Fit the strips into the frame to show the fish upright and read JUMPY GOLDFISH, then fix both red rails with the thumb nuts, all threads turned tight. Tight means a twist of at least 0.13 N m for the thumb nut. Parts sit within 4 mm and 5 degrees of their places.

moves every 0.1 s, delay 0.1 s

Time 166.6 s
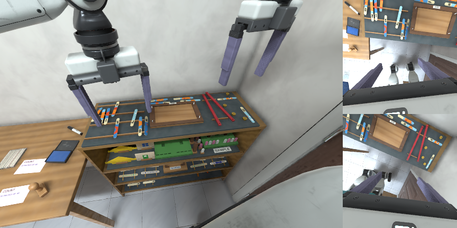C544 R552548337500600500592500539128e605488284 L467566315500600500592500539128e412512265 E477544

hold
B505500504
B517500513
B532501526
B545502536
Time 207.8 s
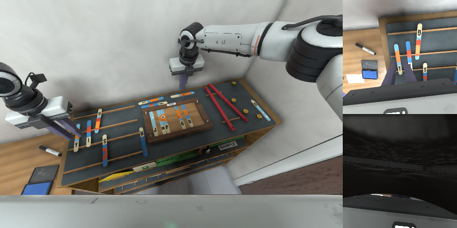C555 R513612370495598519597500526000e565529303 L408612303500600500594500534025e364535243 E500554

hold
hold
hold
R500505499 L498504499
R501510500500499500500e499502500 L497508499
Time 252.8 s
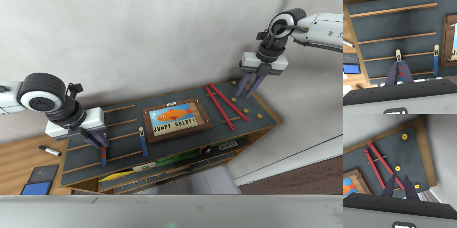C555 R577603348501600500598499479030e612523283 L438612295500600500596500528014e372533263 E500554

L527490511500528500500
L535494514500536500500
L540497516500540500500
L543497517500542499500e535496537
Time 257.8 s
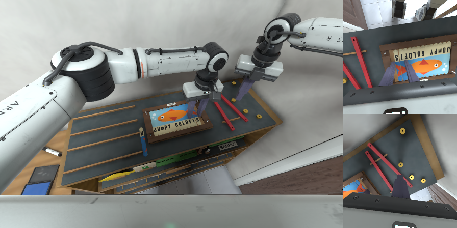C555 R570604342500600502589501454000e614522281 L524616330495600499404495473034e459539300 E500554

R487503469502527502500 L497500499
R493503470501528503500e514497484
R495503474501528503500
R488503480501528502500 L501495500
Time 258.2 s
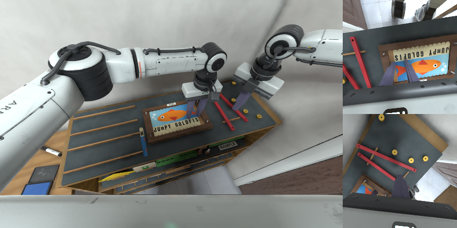C555 R566605330499600505567505426000e618522276 L523616330495600499404495473034e458539301 E500554

R479504486501527502500 L496488501500499500496
R463503489501527503500 L465482508500493500500e464486507
R450502487501528503500 L432481513501484499500e433484510
R441500484501528503500 L427486509501475499500e429489504
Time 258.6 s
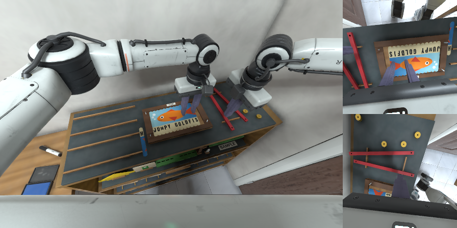C555 R550606323498600508525509404000e614521280 L508609332496600499408496461030e443534303 E500554

R440499483501528503500 L439492499501468500500e441494497
R446500487501528504500 L445496487501463500500e441496491
R450501492501528504500 L443497477501461500500e438496485
R451500497501528504500 L443498471500461500500e441495480
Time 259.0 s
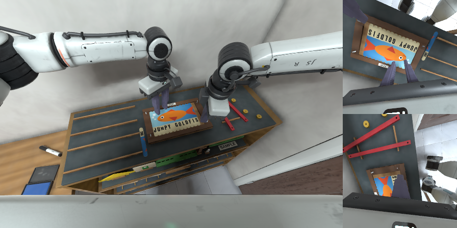C555 R529607317498599511488510401000e602519290 L486607329497600500435498424030e422533301 E500554

R451501499501527505500 L446499468500461500500
R450501497502527505500 L450500470500460500500
R448501493502527505500e453499514 L452500473500460500500
R448502489501528505500e452500511 L451498477500461500500
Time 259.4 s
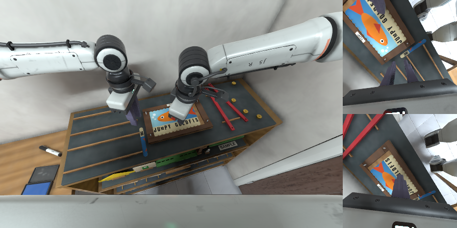C555 R503607315497599514445510417000e577518300 L460606315499600500496500400030e392531287 E500554

R450502486501528506500e454501507 L451495482500462500500
R454502485501527506500 L453495485499465499500
R457502485501527506500 L457495487499469499500
R463503485501525505500 L465496490499476500500
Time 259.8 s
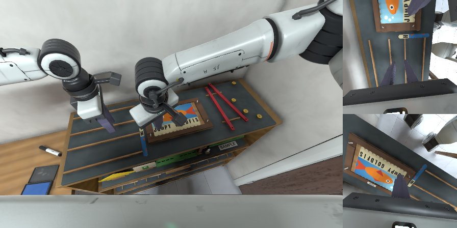C555 R485607310496598517418506443000e562519302 L442604308500600500543500410030e379531273 E500554

R469504487501521505500 L475497494500484501500
R477507491501516504500 L487499497500492501500
R484509494500511503500 L496500499
R492507497500506502500
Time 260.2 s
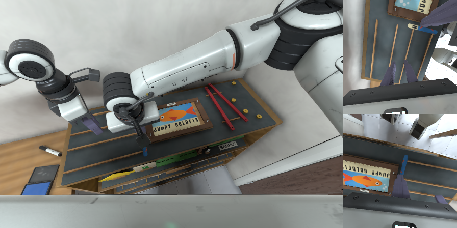C555 R472610305495598519405501469000e548521302 L433603306500600500561500421030e372532263 E500554

hold
L500500500500500500500
L500500500
R500500500
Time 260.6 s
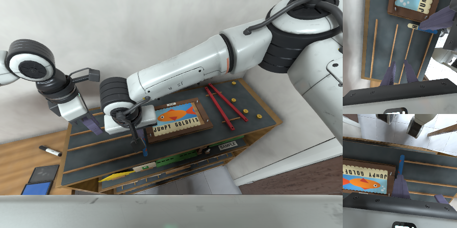C555 R471611304494598520404500473000e546522301 L433603306500600500561500421030e372531263 E500554

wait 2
R501506499
R501512499
R501514499
R500513500
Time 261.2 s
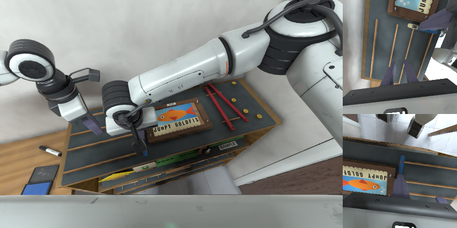C555 R471615304494598519404500472000e545525302 L433603306500600500561500421030e372532263 E500554

R500510501
R500507500
R500504500
hold
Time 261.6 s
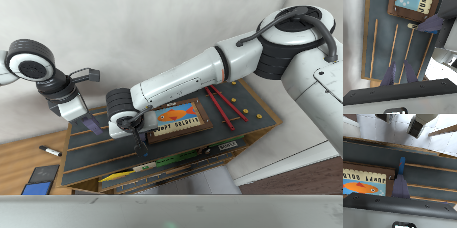C555 R471618304494598520404500472000e545526302 L433603306500600500561500421030e372532263 E500554

R501504497
R502504493
R504504487
R505504483
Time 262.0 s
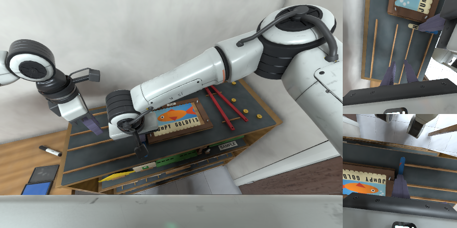C555 R472618302494598520404500472000e545526302 L433603306500600500561500421030e372532263 E500554

R505505483
R505505485
R505505486498499499500
R504503489
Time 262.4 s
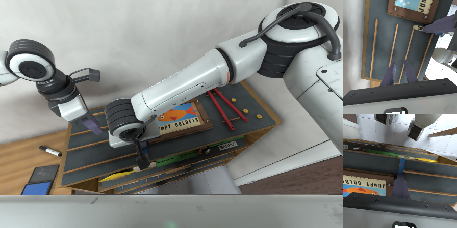C555 R473618297494598521404500472000e545525302 L433603306500600500561500421030e372532263 E500554

R502495493
R501485496499500499525
R502478494496500499500
R503478489493500498500
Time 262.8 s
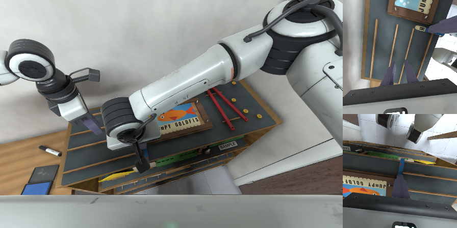C555 R474612294495598517404500472000e547522301 L433603306500600500561500421030e372532263 E500554

R504487485491500497500
R505497483490500497500
R505507485491500498500
R504512489493501498500
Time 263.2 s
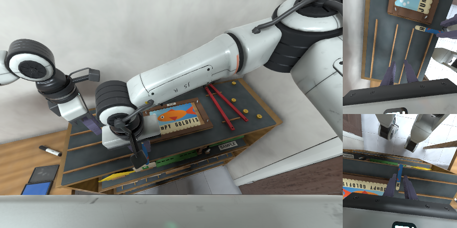C555 R476609288498600505404500472025e548522302 L433603306500600500561500421030e372531263 E500554

R502509494496500499500
R500504497
hold
R500500500
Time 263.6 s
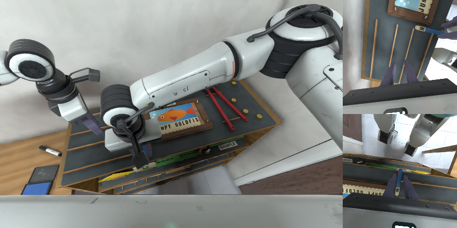C555 R477612285500600500404500472025e548526302 L433603306500600500561500421030e372531263 E500554

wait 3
R500505500
R501510500500500499500
R501512500
R500512500
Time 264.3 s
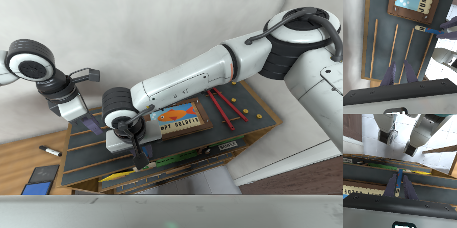C555 R477614285500600500404500472025e547527302 L433603306500600500561500421030e372532263 E500554

R500510500
R500506500
R500503500
R500501500500500500475
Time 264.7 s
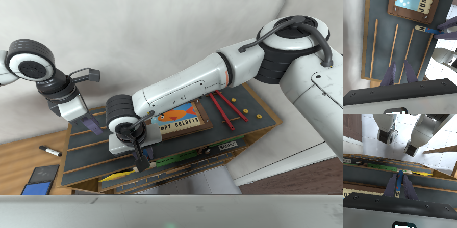C555 R477619285501600500404501472025e547529302 L433603306500600500561500421030e372531263 E500554

R500501500
hold
hold
hold
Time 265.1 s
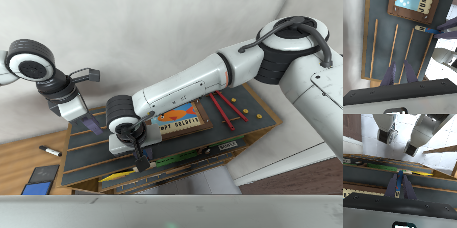C555 R477619285500600500404500472014e547529302 L433603306500600500561500421030e372532263 E500554

hold
R500499500
R500491500e502492500
R501482501500499500500e502485499
R505476505500492500500e509486500
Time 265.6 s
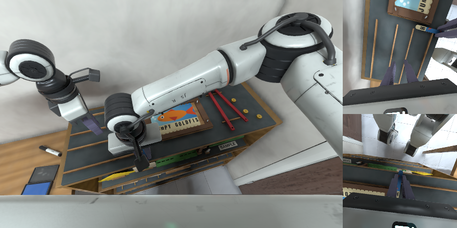C555 R477615285500600500404500471014e547526302 L433603306500600500561500421030e372532263 E500554

R510476511500483500500e515489501
R515484517499472500500
R519493523500464500500
R522497526500460500500
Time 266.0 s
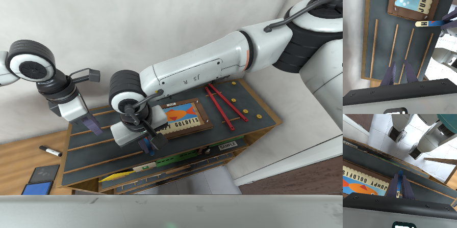C555 R482608291500600500418500442014e553523303 L433603306500600500561500421030e372532263 E500554

R523497526500458500500
R523498527500458500500
R524498527500457499500
R524499527500457499500
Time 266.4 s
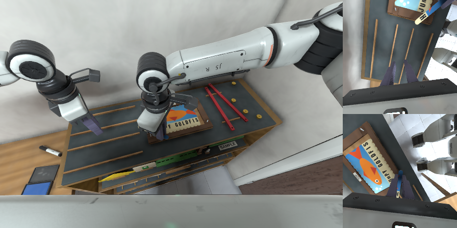C555 R492607303500600500468500405014e565524303 L433603306500600500561500421030e372532263 E500554

R523499527500457500500
R523499527500457500500
R524500527500457500500
R524501527500457500500
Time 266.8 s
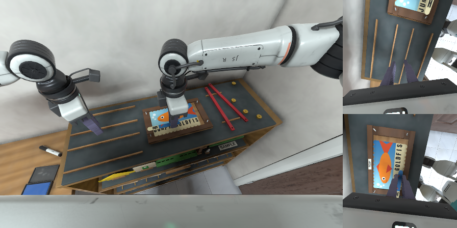C555 R503606315500600500533500406014e574526302 L433603306500600500561500421030e372532263 E500554

R523501527501456500500
R523501527501456499500
R523502527500457499500
R523502527500457500500e510501497
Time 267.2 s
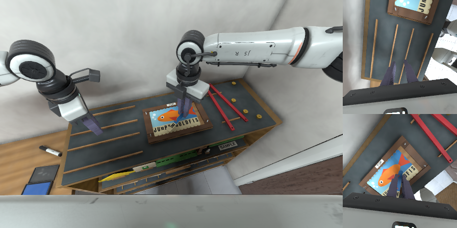C555 R514607329500600500588499452014e583529300 L433603306500600500561500421030e372532263 E500554

R523503526500457500500
R521503524500461500500
R519504521500466500500
R515506517501473500500
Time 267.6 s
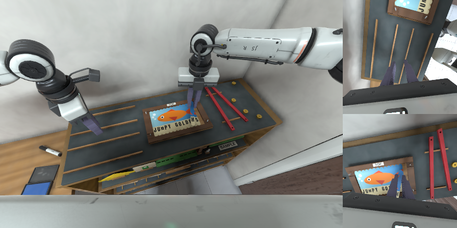C555 R523608338500600499600500503014e586530299 L433603306500600500561500421030e372532263 E500554

R510509512501481499500
R505506506501490499500
R501502501500497500500
R500500500
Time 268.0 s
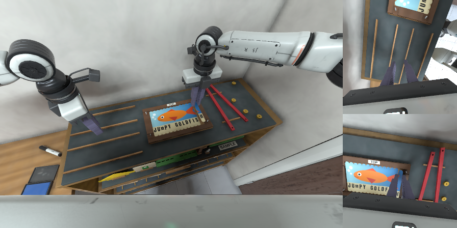C555 R527611342501600500596499527014e587532299 L433603306500600500561500421030e372532263 E500554

hold
hold
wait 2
R499503499500499500500
R499506499
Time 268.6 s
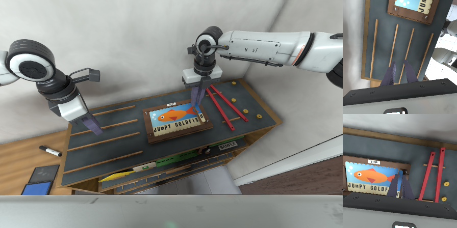C555 R527611342500600500596500527014e587532299 L433603306500600500561500421030e372532263 E500554

R499507500
R500507500
R500505500
R500503500
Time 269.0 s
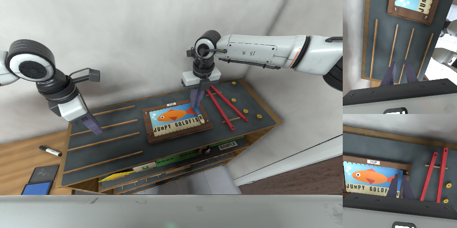C555 R526613342501600500596500528014e586533299 L433603306500600500561500421030e372532263 E500554

hold
R500501500
hold
hold
hold
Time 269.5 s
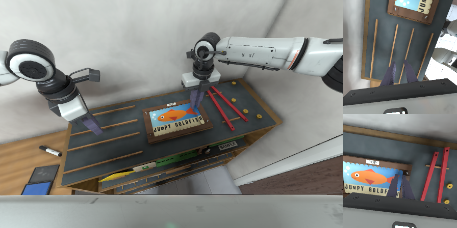C555 R526614342501600500596500528014e586534299 L433603306500600500561500421030e372532263 E500554

hold
hold
R500500500500500501510
R500500500500500500505
R500500500500500500500
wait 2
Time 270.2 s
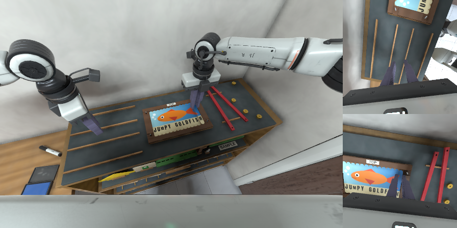C555 R526614342500600500596500528014e586534299 L433603306500600500561500421030e372532263 E500554

hold
R500496500
R500489500
R505485500500500500505
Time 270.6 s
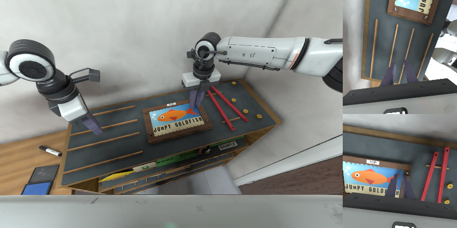C555 R526613342500600500596500528019e587533299 L433603306500600500561500421030e372532263 E500554

R515486498
R528491496
R539495495
R543498495
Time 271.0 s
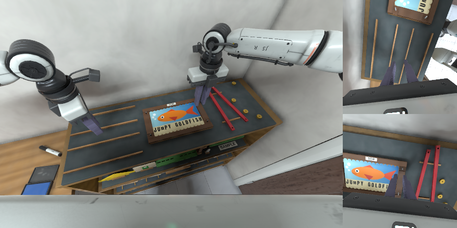C555 R535608341500600500596500528024e596530295 L433603306500600500561500421030e372532263 E500554

R542501495e530498482
R535505496e524498484
R526511497
R517511498
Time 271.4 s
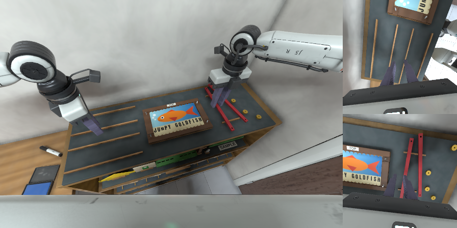C555 R550609339499600500596500528024e606531289 L433604306500600500561500421030e372532263 E500554

R508505499
hold
hold
hold
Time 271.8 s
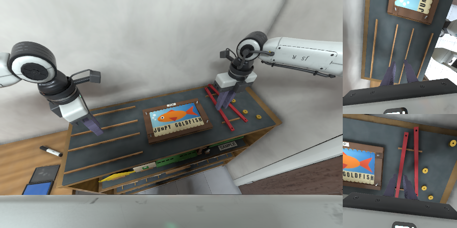C555 R555612339500600500596500528024e608532287 L433604306500600500561500421030e372532263 E500554

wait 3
R500504501
R500507501
R500508501
R500507501
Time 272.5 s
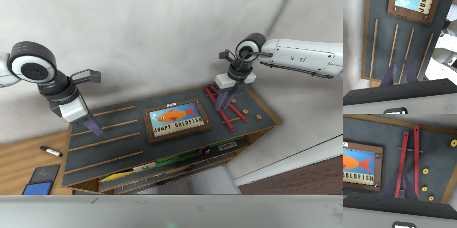C555 R555614339500600500596500528024e608533287 L433604306500600500561500421030e372532263 E500554

R500506500
R500504500
R500502500
R500501500500500500476
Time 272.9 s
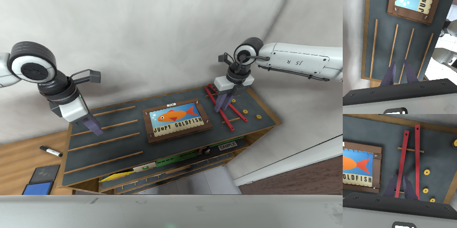C555 R555616339500600500596500528024e608534288 L433604306500600500561500421030e372532263 E500554

hold
hold
hold
hold
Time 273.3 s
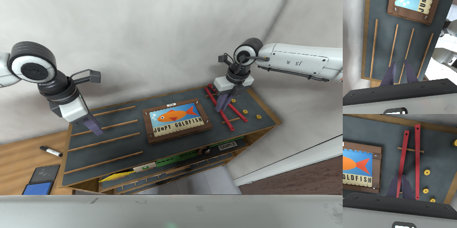C555 R555617339500600500596500528012e608534288 L433604306500600500561500421030e372532263 E500554

hold
R500498500
R500490500
R499482499500501500500
R491478494500509500500
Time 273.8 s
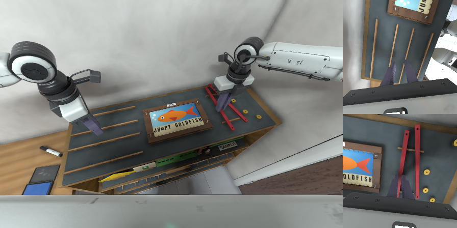C555 R555615339500600500596500528012e608533287 L433604306500600500561500421030e372532263 E500554

R480480488500518500500
R468486481500529500500
R458492475500537500500e483491511
R453496472499542500500
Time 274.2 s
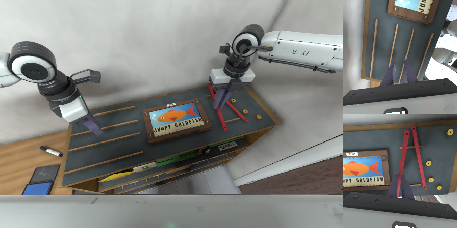C555 R547607334500600501600500501012e606530289 L433604306500600500561500421030e372532263 E500554

R451498471499545500500
R451500470500546501500
R452502470500545501500
R455503473500542501500
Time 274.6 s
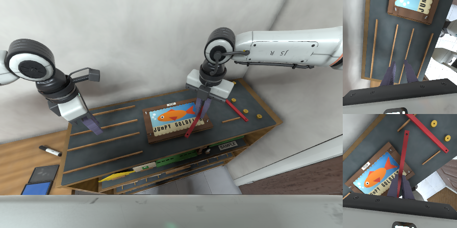C555 R523605320501600500574500433012e591526297 L433603306500600500561500421030e372531263 E500554

R461505477500537501500
R470508482500528501500
R479509487500520501500
R489506494500511500500e489500503
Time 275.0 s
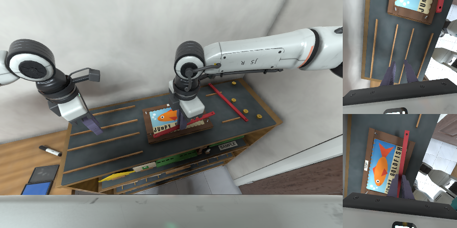C555 R508607311500600500537500407012e582527300 L433603306500600500561500421030e372531263 E500554

Re496498501
R500500500
hold
hold
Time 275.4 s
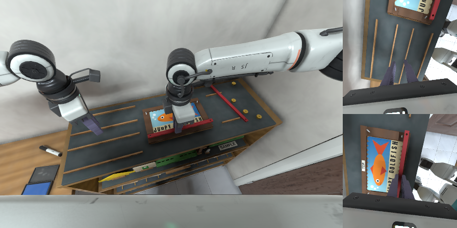C555 R506609309500600500528500404012e579527301 L433603306500600500561500421030e372532263 E500554

hold
hold
R498500507
R497501513
R498503509
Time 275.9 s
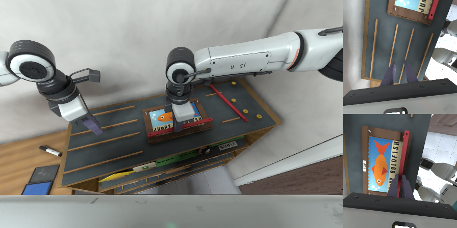C555 R505609312501600500528500404012e578528301 L433603306500600500561500421030e372532263 E500554

R499504503
R500506500
R500507500
R500506500
